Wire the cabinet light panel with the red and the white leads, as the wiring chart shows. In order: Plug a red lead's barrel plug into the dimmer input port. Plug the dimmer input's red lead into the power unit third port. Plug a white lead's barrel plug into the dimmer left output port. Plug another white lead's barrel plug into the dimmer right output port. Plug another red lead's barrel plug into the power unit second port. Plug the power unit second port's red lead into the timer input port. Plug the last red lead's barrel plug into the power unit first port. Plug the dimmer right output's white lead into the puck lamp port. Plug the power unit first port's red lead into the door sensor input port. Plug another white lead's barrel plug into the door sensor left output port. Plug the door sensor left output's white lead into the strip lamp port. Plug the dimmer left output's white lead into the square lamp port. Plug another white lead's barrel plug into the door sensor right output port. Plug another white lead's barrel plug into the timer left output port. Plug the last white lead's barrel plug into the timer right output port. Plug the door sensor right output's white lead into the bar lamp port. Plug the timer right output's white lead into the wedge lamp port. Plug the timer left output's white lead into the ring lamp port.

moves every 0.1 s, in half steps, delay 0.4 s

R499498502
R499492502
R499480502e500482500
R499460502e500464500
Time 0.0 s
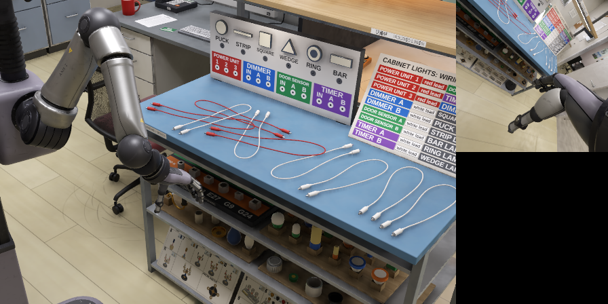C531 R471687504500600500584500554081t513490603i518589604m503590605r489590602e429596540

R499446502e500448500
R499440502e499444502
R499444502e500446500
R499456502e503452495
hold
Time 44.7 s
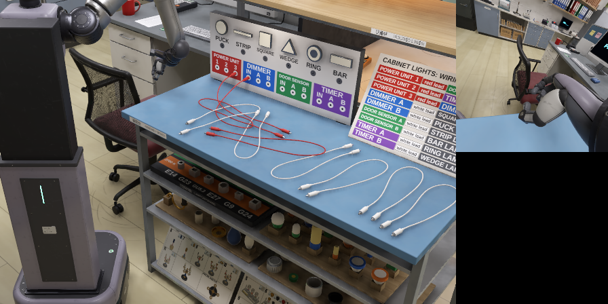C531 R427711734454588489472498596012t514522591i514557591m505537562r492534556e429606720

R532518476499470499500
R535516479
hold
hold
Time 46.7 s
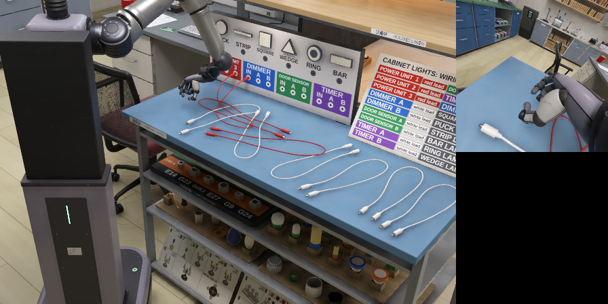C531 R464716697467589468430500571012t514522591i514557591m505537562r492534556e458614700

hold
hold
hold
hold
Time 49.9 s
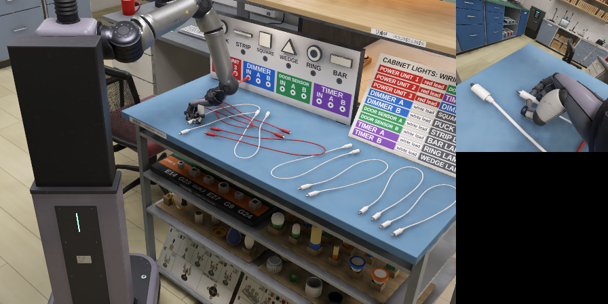C531 R467732683470589467426500567001t515529590i515548591m505537559r492534553e474626689

R533454527504544507500m500500498r500500498
R540462529509558513500
R544466530512568516500e536490445
R544472530516574518500m500500498r500501498
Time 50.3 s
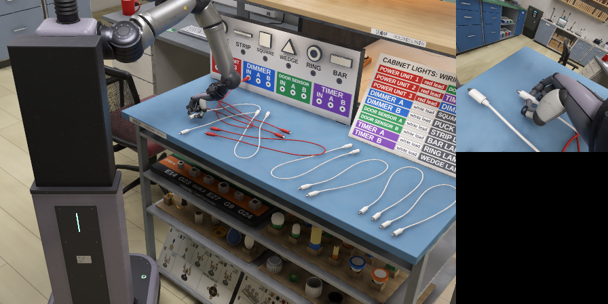C531 R469726685468589468428500570001t515529590i515547592m505537556r492534551e472622689

R544476530519576518500
R543480531521576516500
R543482531521576514500
R543484531522576509500m500501499r500501499
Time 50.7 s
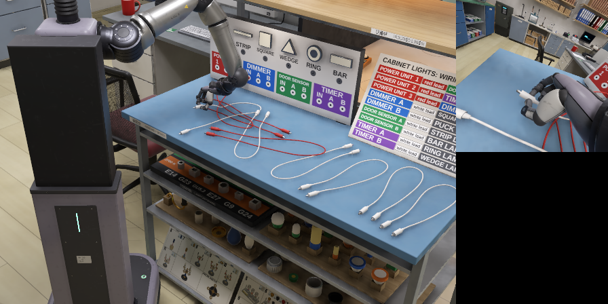C531 R475720691454588485455492589001t515529590i515547592m505537555r492534549e475619684

R543488531522576507500
R541490533520576504500
R541492536517578501500e513496464
R541492536513578499500
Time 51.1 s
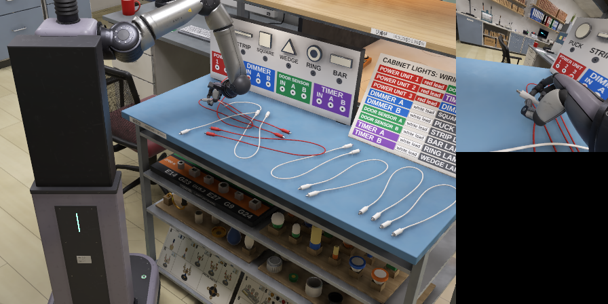C531 R483717697447583516497479598001t515529590i515547592m505537553r492535548e481619675

R540494537510578496500
R540496537506580497500
R538498538501580499500
R538498538497580500500e497492503
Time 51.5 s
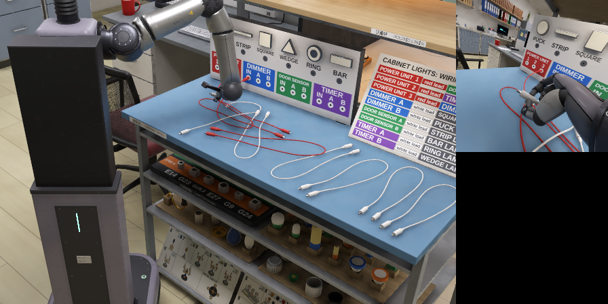C531 R490715704459578546538469587001t515529590i515547592m505538552r492535547e483619669

R537498540493580501500e491492517
R537500540491580502500e491494522
R537502540490580507500
R537502540490578509500
